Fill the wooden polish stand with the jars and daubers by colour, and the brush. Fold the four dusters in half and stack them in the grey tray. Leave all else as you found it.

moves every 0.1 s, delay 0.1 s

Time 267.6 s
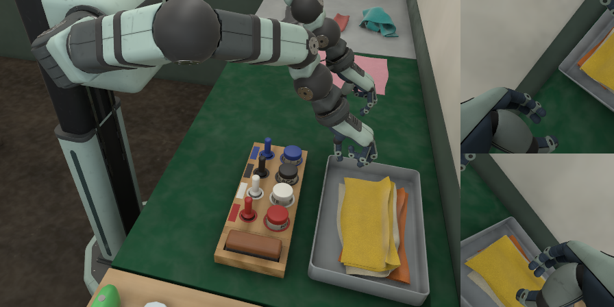C540 R562628409502600500596498472028t513519605i520560605m505560605r492534555e483549384 L575629453502600500404502528028t513481604i520440605m505441606r492466555e513535497

B486566502
B486570502
B486571502
B485573501
B485573502
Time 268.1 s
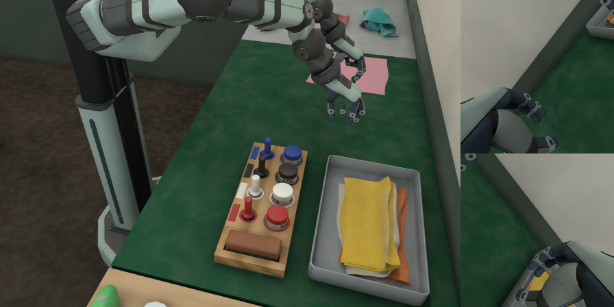C540 R566628447502600500596498473028t513519605i520560605m505560605r492534555e488549421 L579629491502600500404502527028t513481604i520440605m505441606r492466555e516535534

B485574502
B485572502
B486570502
B486569502
B487566501
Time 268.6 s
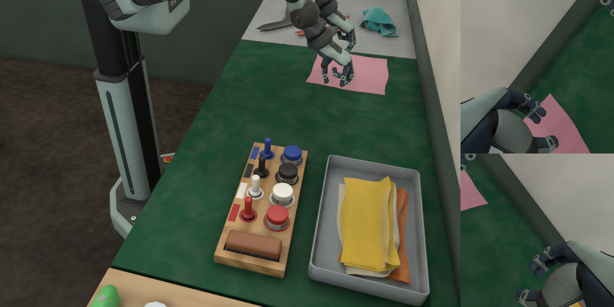C540 R570628488502600500596498473028t513519605i520560605m505560605r492534555e492549461 L583629531502600500404502527028t513481604i520440605m505441606r492466555e520535573

B487563501
B488560502
B489555502
B490550501
B490545501
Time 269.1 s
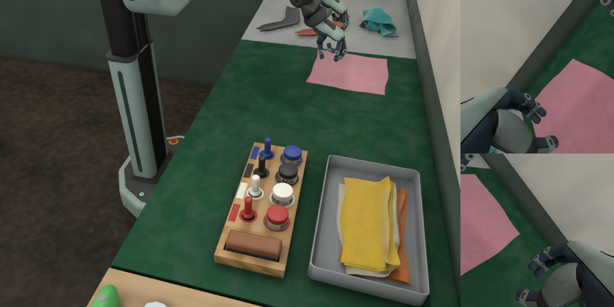C540 R574628521502600499597498474028t513519605i520560605m505560605r492534555e495549494 L586629565501600499403502526028t513481604i520440605m505441606r492466555e523535607

B492540501
B493534501
B494527501
B496521501
B498514500
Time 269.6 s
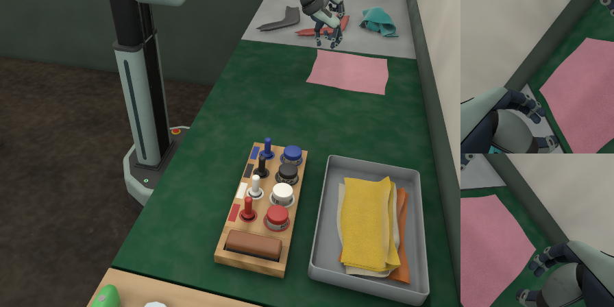C540 R575628542502600499597498474028t513519605i520560605m505560605r492534555e497549517 L587629586501600499403502526028t513481604i520440605m505441606r492466555e524535630

B499508500
hold
hold
hold
hold
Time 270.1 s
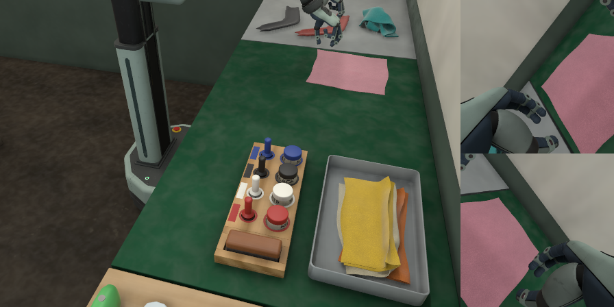C540 R576629543502600500597498474028t513519605i520560605m505560605r492534555e498549519 L587629587501600500403501526028t513481604i520440605m505441606r492466555e524535632

hold
hold
R500500500t500496500i500503500m500504500 L500500500t500503500i500497500m500496500
R501502499i500504500 L502501499t500504500i500496500
R503503499 L504503499
